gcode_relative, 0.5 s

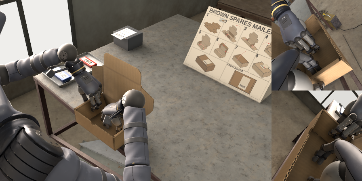R 451 -29 741, 8 1 -100, -3 100 0, 34, tips 15 23 124, 23 71 125, 6 72 125, -10 41 65, -21 39 58. L 452 108 769, 7 1 -100, -9 100 0, 20, tips 15 -34 124, 23 -69 125, 6 -69 125, -10 -41 62, -21 -40 56. Base. Camera -80 -682 1565, 56 56 -61, 72 -70 1

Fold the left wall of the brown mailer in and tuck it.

T1 G91 G1 X0.0 Y0.0 Z0.0 A0.0 B0.0 C0.0 S34.8
T2 G91 G1 X0.5 Y0.5 Z-10.6 A0.0 B0.0 C0.0 S0.8
T2 M100 (thumb) 0.8 -7.2 -2.5
T2 M100 (index) -0.2 3.8 -0.5
T2 M100 (middle) -0.3 4.3 -1.2
T2 M100 (ring) 0.1 0.3 -1.3
T2 M100 (little) -0.4 0.0 -0.9
